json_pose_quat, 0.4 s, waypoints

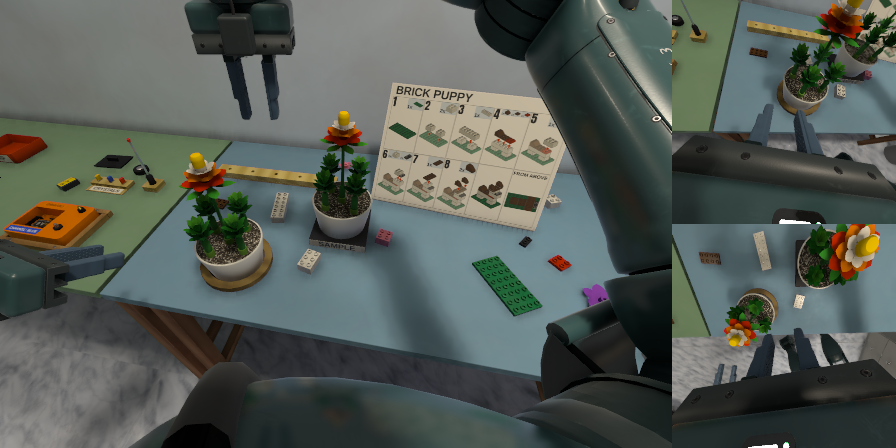R 516 -55 329, 1 0 -100, -32 -95 -1, 29. L 449 203 181, 61 -51 -61, -64 -77 1, 30. Base. Head -19 45. Camera 106 -27 496, 67 -23 -71, -33 -94 0
{"right": {"position": [0.516, -0.055, 0.329], "rotation": [0.003, -0.987, 0.162, -0.002], "gripper": 0.029}, "left": {"position": [0.449, 0.203, 0.181], "rotation": [0.153, 0.845, -0.302, 0.414], "gripper": 0.030}, "base": [0.000, 0.000, 0.000], "head": [-0.334, 0.786]}

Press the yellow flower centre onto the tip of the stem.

{"right": {"position": [0.513, -0.067, 0.333], "rotation": [0.001, -0.987, 0.161, -0.001]}}
